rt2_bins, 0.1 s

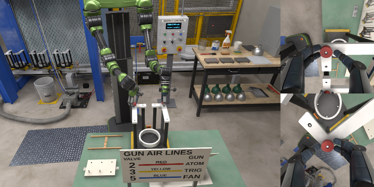R 656 -4 343, 0 0 -100, 71 -71 -1, 33, tips 0 -26 145, 12 24 146, -12 24 147. L 701 217 345, 0 0 -100, 96 -28 0, 33, tips 0 26 145, 12 -24 146, -12 -24 146. Base. Camera 1797 -203 1221, -81 17 -56, 22 97 -2

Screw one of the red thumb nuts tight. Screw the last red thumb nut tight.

0 128 128 129 128 128 124 205 128 128 128 128 128 128 128 128 128 128 128 128 128 128 123 207 128 128 128 128 128 128 128 128 128 128 128 128
